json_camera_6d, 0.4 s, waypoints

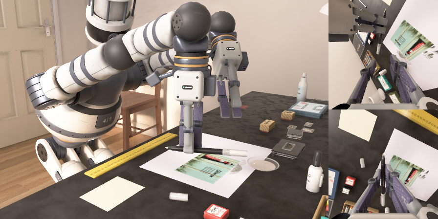R 51 66 610, 0 96 27, 22 -26 94, 10. L 150 -10 668, 2 88 -47, -4 47 88, 36. Camera 314, 1 -96 -28
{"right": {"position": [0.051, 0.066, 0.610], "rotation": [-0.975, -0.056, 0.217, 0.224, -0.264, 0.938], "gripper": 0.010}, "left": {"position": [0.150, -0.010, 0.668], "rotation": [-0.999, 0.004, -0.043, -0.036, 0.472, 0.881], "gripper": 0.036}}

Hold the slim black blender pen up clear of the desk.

{"right": {"position": [0.013, 0.031, 0.628], "rotation": [-0.999, 0.012, -0.046, -0.047, -0.276, 0.960], "gripper": 0.000}, "left": {"position": [0.150, -0.010, 0.668], "rotation": [-0.999, 0.004, -0.044, -0.037, 0.472, 0.881], "gripper": 0.036}}
